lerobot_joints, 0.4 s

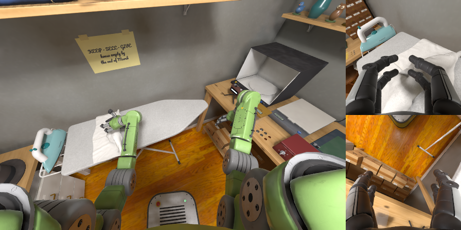R joints 28 -9 77 42 124 143 46, 473 -401 987, 0 0 -100, 64 77 0, 126, tips 18 -74 147, 18 74 147, -18 74 147, -18 -74 147. L joints -4 -4 43 62 88 105 -66, 564 379 990, 21 84 -50, 89 -37 -25, 22, tips 18 19 146, 18 -19 147, -18 -19 147, -18 19 147. Torso joints 777. Base. Camera 109 -8 1618, 62 -6 -78, -9 -100 0
{"right_j1.pos": 27.6, "right_j2.pos": -9.3, "right_j3.pos": 77.2, "right_j4.pos": 42.4, "right_j5.pos": 124.0, "right_j6.pos": 143.0, "right_j7.pos": 46.3, "right_grip.pos": 100, "right_thumb_x.pos": 18.4, "right_thumb_y.pos": -73.8, "right_thumb_z.pos": 146.7, "right_index_x.pos": 18.4, "right_index_y.pos": 73.7, "right_index_z.pos": 146.7, "right_middle_x.pos": -18.4, "right_middle_y.pos": 73.7, "right_middle_z.pos": 146.7, "right_ring_x.pos": -18.4, "right_ring_y.pos": -73.7, "right_ring_z.pos": 146.7, "left_j1.pos": -3.8, "left_j2.pos": -3.5, "left_j3.pos": 43.0, "left_j4.pos": 62.3, "left_j5.pos": 87.9, "left_j6.pos": 105.5, "left_j7.pos": -65.6, "left_grip.pos": 17, "left_thumb_x.pos": 18.5, "left_thumb_y.pos": 18.8, "left_thumb_z.pos": 146.5, "left_index_x.pos": 18.4, "left_index_y.pos": -19.0, "left_index_z.pos": 146.6, "left_middle_x.pos": -18.4, "left_middle_y.pos": -18.6, "left_middle_z.pos": 146.6, "left_ring_x.pos": -18.4, "left_ring_y.pos": 18.6, "left_ring_z.pos": 146.6, "t1.pos": 777.4, "forward.pos": 0.0, "left.pos": 0.0, "turn_left.pos": 0.0}

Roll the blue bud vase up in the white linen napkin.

{"right_j1.pos": 27.6, "right_j2.pos": -9.3, "right_j3.pos": 77.2, "right_j4.pos": 42.4, "right_j5.pos": 124.0, "right_j6.pos": 143.0, "right_j7.pos": 46.3, "right_grip.pos": 100, "right_thumb_x.pos": 18.4, "right_thumb_y.pos": -73.8, "right_thumb_z.pos": 146.7, "right_index_x.pos": 18.4, "right_index_y.pos": 73.6, "right_index_z.pos": 146.7, "right_middle_x.pos": -18.4, "right_middle_y.pos": 73.6, "right_middle_z.pos": 146.7, "right_ring_x.pos": -18.4, "right_ring_y.pos": -73.6, "right_ring_z.pos": 146.7, "left_j1.pos": -10.0, "left_j2.pos": 12.2, "left_j3.pos": 28.1, "left_j4.pos": 44.5, "left_j5.pos": 61.8, "left_j6.pos": 117.2, "left_j7.pos": -39.5, "left_grip.pos": 17, "left_thumb_x.pos": 18.5, "left_thumb_y.pos": 18.2, "left_thumb_z.pos": 146.0, "left_index_x.pos": 18.4, "left_index_y.pos": -19.0, "left_index_z.pos": 147.0, "left_middle_x.pos": -18.4, "left_middle_y.pos": -19.4, "left_middle_z.pos": 146.7, "left_ring_x.pos": -18.4, "left_ring_y.pos": 19.0, "left_ring_z.pos": 146.7, "t1.pos": 777.5, "forward.pos": -0.1, "left.pos": -0.2, "turn_left.pos": 0.0}
